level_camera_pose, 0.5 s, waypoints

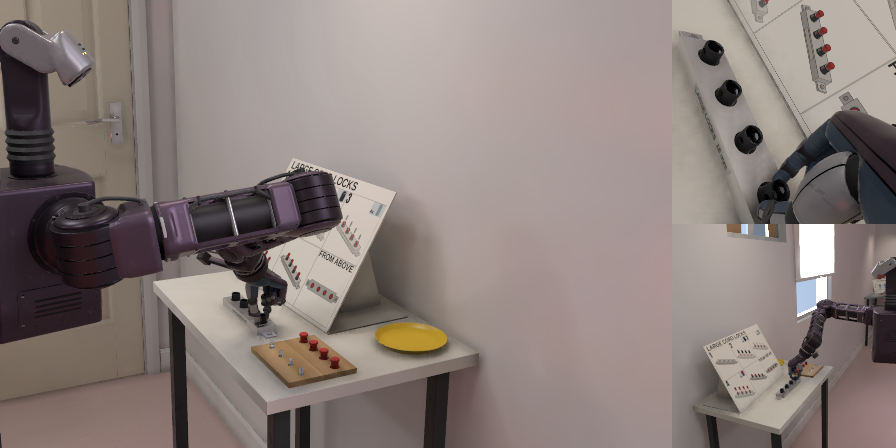R -130 555 1401, 0 100 0, 49 0 87, 6, tips 13 26 105, 13 52 105, 6 37 58, -8 34 52, -18 33 47. Base. Camera 583, 1 25 97, 100 -2 0
R467639600500600500549500587006t500500500i500500500m500500500r500500500l500500500 B500500500

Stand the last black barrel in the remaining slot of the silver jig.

R467639600500600500549500587014t500494500i500506500
